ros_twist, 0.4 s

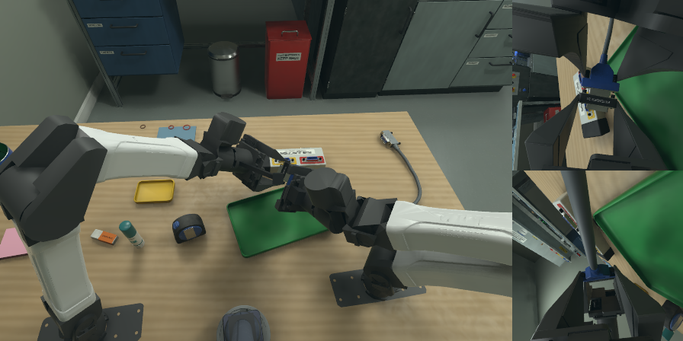R 301 -179 81, 86 31 -42, -51 37 -77, 53. L 329 -134 87, 28 -74 -61, -50 44 -75, 59. Camera -86 -11 639, 61 -9 -79, -15 -99 0

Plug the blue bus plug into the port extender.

right_twist: {linear: {x: 0.001, y: -0.004, z: 0.006}, angular: {x: -0.05, y: 0.05, z: 0.06}}
right_gripper: {position: 0.043}
left_twist: {linear: {x: -0.002, y: -0.004, z: 0.003}, angular: {x: -0.02, y: 0.03, z: 0.02}}
left_gripper: {position: 0.049}
